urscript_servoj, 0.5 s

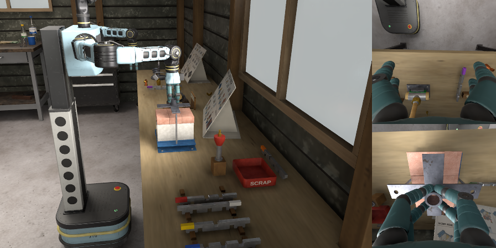R joints 96 70 -98 101 90 -87 -59, 472 -359 213, 2 -2 -100, 1 100 -2, 0, tips 19 -8 129, 19 8 129, -19 13 131, -19 -15 131. L joints 88 111 -90 133 89 -88 -68, 292 417 212, 0 0 -100, -1 100 0, 112, tips 19 79 124, 19 -78 124, -19 -78 124, -19 79 124. Torso joints 752. Base. Camera 308 -1812 677, 14 92 -37, 99 -15 0
servoj([1.6734, 1.2243, -1.7104, 1.7622, 1.5670, -1.5147, -1.0242]) # right
rq_move(255) # right
set_thumb([0.019, -0.008, 0.129]) # right
set_index([0.019, 0.008, 0.129]) # right
set_middle([-0.019, 0.013, 0.131]) # right
set_ring([-0.019, -0.015, 0.131]) # right
servoj([1.5278, 1.9438, -1.5652, 2.3190, 1.5562, -1.5364, -1.1849]) # left
rq_move(0) # left
set_thumb([0.019, 0.079, 0.124]) # left
set_index([0.019, -0.078, 0.124]) # left
set_middle([-0.019, -0.078, 0.124]) # left
set_ring([-0.019, 0.079, 0.124]) # left
set_torso([0.752])
set_base([0.000, 0.000, 0.0000])

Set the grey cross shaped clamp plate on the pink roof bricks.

servoj([1.6588, 1.2233, -1.7145, 1.7653, 1.5548, -1.4918, -1.0186]) # right
set_thumb([0.018, -0.002, 0.127]) # right
set_index([0.019, -0.003, 0.124]) # right
set_middle([-0.019, -0.002, 0.124]) # right
set_ring([-0.019, 0.003, 0.124]) # right
servoj([1.5276, 1.9452, -1.5658, 2.3193, 1.5558, -1.5354, -1.1861]) # left
set_thumb([0.019, 0.078, 0.123]) # left
set_index([0.019, -0.078, 0.123]) # left
set_ring([-0.019, 0.078, 0.123]) # left
set_base([0.000, 0.000, -0.0001])
